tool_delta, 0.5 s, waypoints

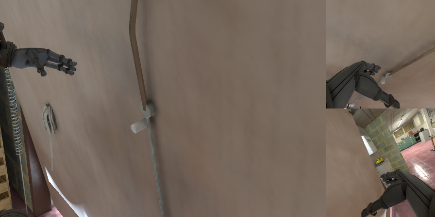R 38 894 506, 90 16 41, 41 2 -91, 81, tips 13 -10 103, 18 89 104, 3 90 105, -11 90 102. L -231 582 1129, 78 19 -59, -57 -17 -80, 81, tips 13 10 103, 18 -89 104, 3 -89 105, -11 -90 102. Camera 2106, 2 52 86, 100 -4 0

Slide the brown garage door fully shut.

L494498502497495505500
